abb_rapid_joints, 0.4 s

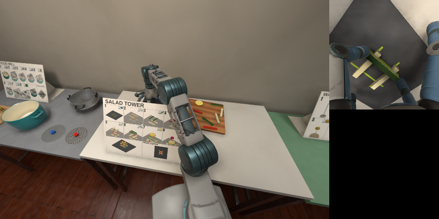R joints -2 -17 47 62 0 72 36, 698 166 42, 0 0 -100, 95 -30 0, 80, tips 0 -50 157, 107 0 150, 0 50 158, -107 0 151. Torso joints 595. Base. Camera 21 154 669, 70 -8 -71, -12 -99 0
MoveAbsJ [-1.8,-17.0,46.7,61.6,0.1,71.6,36.2], vmax, fine, tool0;
g_MoveTo 80.3;
Set_thumb [0.0,-49.6,157.3];
Set_index [107.0,0.0,150.5];
Set_middle [0.0,49.7,157.6];
Set_ring [-107.3,0.0,150.8];
Set_torso [594.6];
Set_base [0.0,0.0,0.0];

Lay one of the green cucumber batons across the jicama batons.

MoveAbsJ [-1.6,-17.2,46.6,62.2,0.0,71.0,36.2], vmax, fine, tool0;
g_MoveTo 90.6;
Set_thumb [0.0,-55.5,157.4];
Set_index [106.6,0.0,150.7];
Set_middle [0.0,55.4,157.7];
Set_ring [-107.7,0.0,150.7];
